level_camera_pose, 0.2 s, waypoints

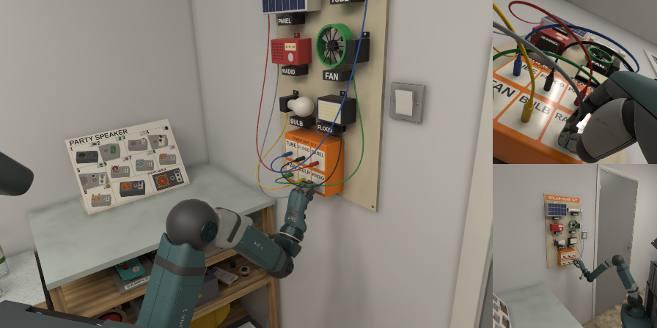R 153 473 999, 62 -9 78, -2 -100 -10, 0, tips 16 37 123, 16 61 124, 7 44 67. Base. Camera 1454, -3 36 93, 100 7 0
R538618500562491578498400490000t500500500i500500500m500500500 B500500500

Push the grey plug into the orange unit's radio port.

R538618500562491578498400490024t500483501i499513501m500499504
